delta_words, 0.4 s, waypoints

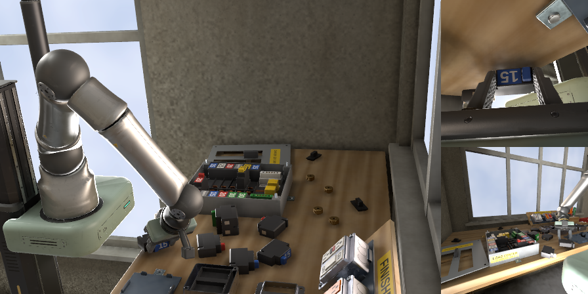R -196 672 1112, -38 77 52, -84 -5 -54, 49. Camera 703, -3 36 93, 100 7 0

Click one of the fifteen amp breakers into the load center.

R right 32 up 53 away 59 tipnear 16 cw 21 tipleft 19 close 10
